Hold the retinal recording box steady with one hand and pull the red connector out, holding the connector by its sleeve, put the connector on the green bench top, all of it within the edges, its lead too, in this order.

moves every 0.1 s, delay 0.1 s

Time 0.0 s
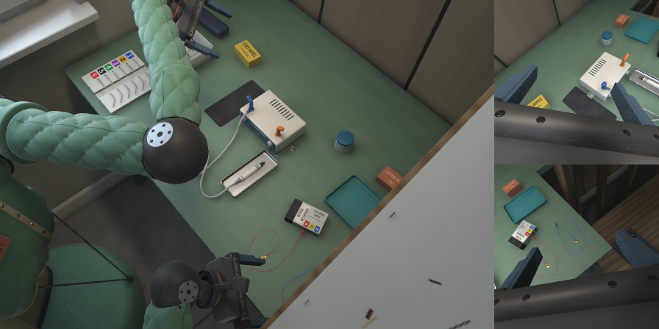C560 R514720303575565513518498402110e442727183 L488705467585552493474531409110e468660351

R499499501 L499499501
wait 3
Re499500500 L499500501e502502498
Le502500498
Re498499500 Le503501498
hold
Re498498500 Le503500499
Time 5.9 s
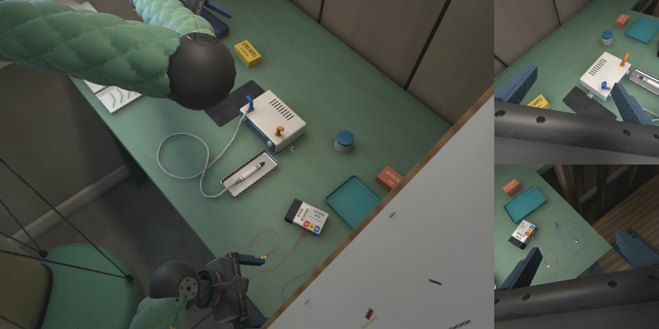C560 R513720303575565513518498402110e420677182 L487705467585552493474531409110e480624365

hold
hold
hold
hold
R498499506503499497500 L499501501501500495500
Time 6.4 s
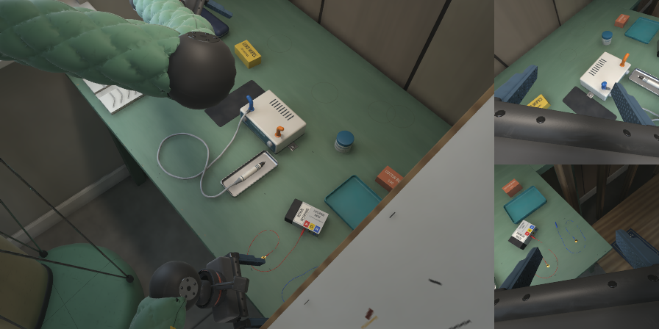C560 R513720303575565513518498402110e420677182 L487705467585552493474531409110e480624365

R496500511506497494494 L499504501503499488500
R493502517510496490500 L500507503504499482500
R493502522514494486490 L501507506505500478496
R492504527516493483500 L502504512505502477500
R492503527515492482497 L503499517504503479493e498535519
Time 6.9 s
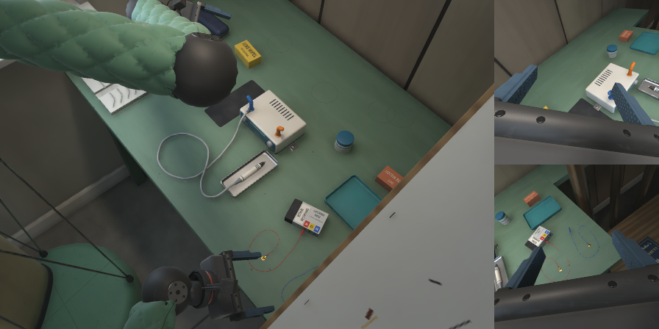C560 R511721310583548528526511404100e411687182 L488708468596527496484543411110e481632375

R493503523512493485500 L504495519501505489500e487559492
R495502516509495488500 L506492516499507498500e475578473
R496501512507496490500 L508489513498507502500e469580473
R495501512507495491496 L508488513497507502500e466578483
R496500512506495491500 L509489509497507505500e469563492
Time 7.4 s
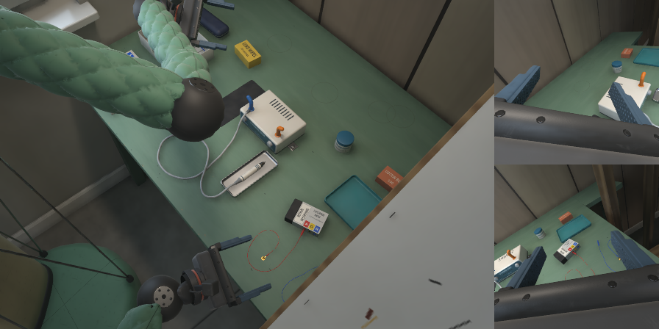C560 R509723320587522543539521410093e400700187 L492705477598516485479545413103e470669369

R496500514506496490500 L510490505496507509500e468557496
R497501514506496490500 L510490503496507511497e464559501
R497502513506495490495 L509491502496507511500e458564509
R497501513505495490500 L510492496496507512500e455562513
R497501513505495490500 L510495490495506513500e454557515
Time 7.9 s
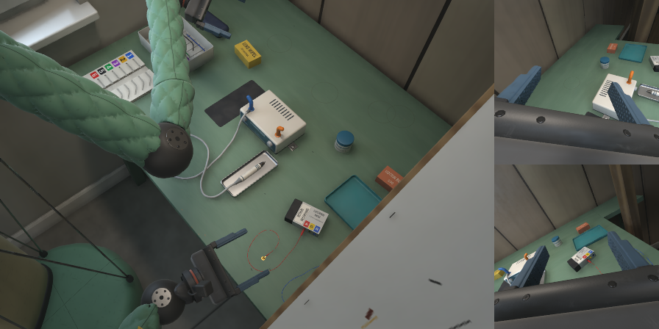C560 R508724327585501552551523417088e387715196 L497700479590532470460533415100e450701372

R498500512505496490500 L510495487496505514500e452553521
R498502511504496491496e473532536 L510497484496505513500e453548525
R498503510502496492500e489518524 L510500480497505512497e461535520
R499502510501496492500e512500506 L510503476497504510500e471524511
R500501510502496492500 L510503474497503510500e475519509
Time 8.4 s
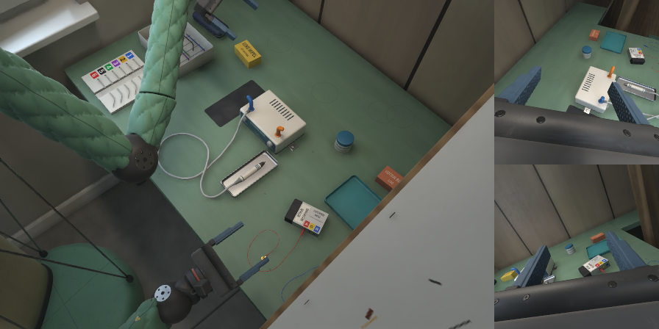C560 R507726333580485559561519423084e378726208 L503699470576550459446516418100e428722382

R501501509502496491491 L509504473498502510500e474519512
R503504515500493487500 L511508463498502511500e465524513
R507507520497491483489 L513513450498502511500e455529516
R514510520490492486500 L513518444498501510500e449528518
R520513517483494492493 L512520443499500508497e448525522
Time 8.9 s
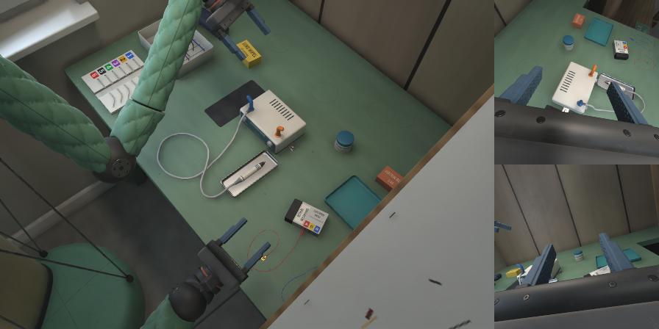C560 R510729341567469568572502430064e401715206 L510705450563563455441501419097e407736389

R522513511480498500500 L511522443499499506500e453520520
R521512505479501507495 L510524443500499504500e467513500
R515510502482503511500 L509522449500498502500e483505478
R511507500486503511500 L509520452500498501500e490501469
R508507500489503511495e451552557 L509521455501498501500e491500470
